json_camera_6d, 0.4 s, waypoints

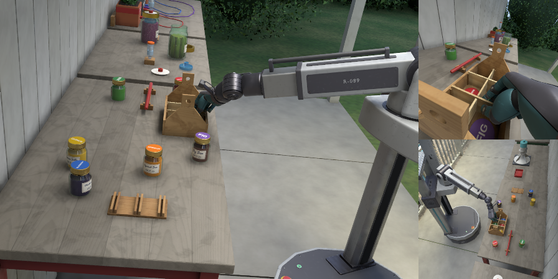R -59 -89 1644, -57 73 38, -8 -51 86, 1, tips 15 39 122, 24 56 121, 6 55 123, -8 29 64, -17 31 57. Base. Camera 1523, 12 -88 -45
{"arm": {"position": [-0.059, -0.089, 1.644], "rotation": [-0.815, -0.463, -0.348, -0.079, -0.506, 0.859], "gripper": 0.001, "thumb": [0.015, 0.039, 0.122], "index": [0.024, 0.056, 0.121], "middle": [0.006, 0.055, 0.123], "ring": [-0.008, 0.029, 0.064], "little": [-0.017, 0.031, 0.057]}, "base": [0.000, 0.000, 0.000]}

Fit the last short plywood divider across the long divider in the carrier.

{"arm": {"position": [-0.059, -0.090, 1.643], "rotation": [-0.815, -0.464, -0.348, -0.079, -0.506, 0.859], "gripper": 0.005, "thumb": [0.015, 0.036, 0.122], "index": [0.023, 0.058, 0.123], "middle": [0.006, 0.058, 0.123], "ring": [-0.008, 0.029, 0.064], "little": [-0.016, 0.031, 0.057]}, "base": [0.000, 0.000, 0.000]}
